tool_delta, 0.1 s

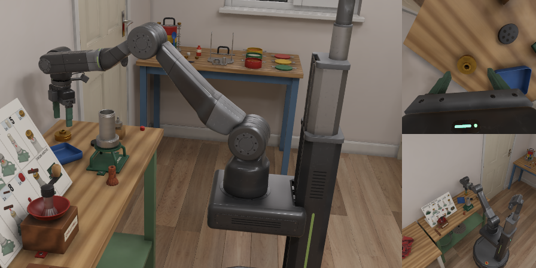R -471 656 1631, -3 100 1, 66 2 -75, 85. Base. Camera 737, 2 39 92, 100 -5 0

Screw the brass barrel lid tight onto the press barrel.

R499493521497502498500 B500500500
